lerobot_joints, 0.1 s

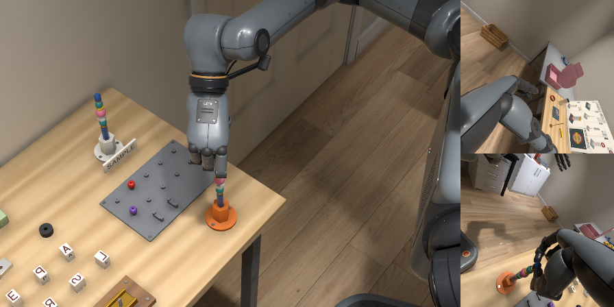R joints 70 51 -54 114 107 -70 -30, 470 24 162, 0 0 -100, -22 98 0, 1, tips 16 34 107, 25 57 109, 6 45 64, -13 42 57. L joints -34 28 98 137 -97 88 -85, 246 505 343, 95 -18 -27, -7 -92 39, 96, tips 17 13 122, 29 -106 123, 6 -107 125, -18 -107 121. Torso joints 530. Base. Camera 227 724 1099, 19 -60 -77, -95 -30 0
{"right_j1.pos": 70.0, "right_j2.pos": 51.4, "right_j3.pos": -53.6, "right_j4.pos": 113.6, "right_j5.pos": 106.7, "right_j6.pos": -69.6, "right_j7.pos": -29.6, "right_grip.pos": 1, "right_thumb_x.pos": 16.2, "right_thumb_y.pos": 33.6, "right_thumb_z.pos": 107.1, "right_index_x.pos": 24.8, "right_index_y.pos": 56.5, "right_index_z.pos": 109.0, "right_middle_x.pos": 5.6, "right_middle_y.pos": 45.1, "right_middle_z.pos": 63.5, "right_ring_x.pos": -13.5, "right_ring_y.pos": 42.0, "right_ring_z.pos": 56.6, "left_j1.pos": -33.6, "left_j2.pos": 27.6, "left_j3.pos": 98.2, "left_j4.pos": 137.1, "left_j5.pos": -97.0, "left_j6.pos": 88.2, "left_j7.pos": -84.8, "left_grip.pos": 100, "left_thumb_x.pos": 16.8, "left_thumb_y.pos": 12.6, "left_thumb_z.pos": 122.0, "left_index_x.pos": 29.1, "left_index_y.pos": -106.0, "left_index_z.pos": 123.5, "left_middle_x.pos": 5.6, "left_middle_y.pos": -106.9, "left_middle_z.pos": 124.6, "left_ring_x.pos": -18.0, "left_ring_y.pos": -107.0, "left_ring_z.pos": 121.0, "t1.pos": 530.3, "forward.pos": 0.0, "left.pos": 0.0, "turn_left.pos": 0.0}

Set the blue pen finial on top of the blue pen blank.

{"right_j1.pos": 69.4, "right_j2.pos": 51.4, "right_j3.pos": -54.0, "right_j4.pos": 114.1, "right_j5.pos": 106.0, "right_j6.pos": -69.1, "right_j7.pos": -29.7, "right_grip.pos": 0, "right_thumb_x.pos": 17.8, "right_thumb_y.pos": 38.6, "right_thumb_z.pos": 105.4, "right_index_x.pos": 24.3, "right_index_y.pos": 51.2, "right_index_z.pos": 105.9, "right_middle_x.pos": 5.6, "right_middle_y.pos": 45.2, "right_middle_z.pos": 63.5, "right_ring_x.pos": -13.3, "right_ring_y.pos": 41.8, "right_ring_z.pos": 56.8, "left_j1.pos": -33.6, "left_j2.pos": 27.5, "left_j3.pos": 98.2, "left_j4.pos": 137.1, "left_j5.pos": -97.0, "left_j6.pos": 88.2, "left_j7.pos": -84.8, "left_grip.pos": 100, "left_thumb_x.pos": 16.8, "left_thumb_y.pos": 12.6, "left_thumb_z.pos": 122.0, "left_index_x.pos": 29.1, "left_index_y.pos": -105.9, "left_index_z.pos": 123.5, "left_middle_x.pos": 5.6, "left_middle_y.pos": -106.9, "left_middle_z.pos": 124.6, "left_ring_x.pos": -18.0, "left_ring_y.pos": -107.0, "left_ring_z.pos": 121.0, "t1.pos": 530.3, "forward.pos": 0.0, "left.pos": 0.0, "turn_left.pos": 0.0}
